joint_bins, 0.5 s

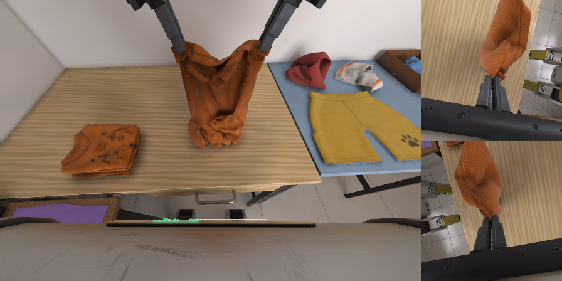R joints 112 41 -87 98 120 -90 -29, 421 -107 1099, -3 31 -95, 100 1 -2, 4. L joints 126 33 -106 96 130 -77 -30, 419 63 1097, -2 -31 -95, -100 -1 2, 4. Torso joints 373. Base. Head 0 58. Camera 109 0 1231, 53 0 -85, 0 -100 0

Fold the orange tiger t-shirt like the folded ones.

151 122 140 125 131 106 139 0 150 123 141 122 130 104 138 15 128 128 128 128 128 128
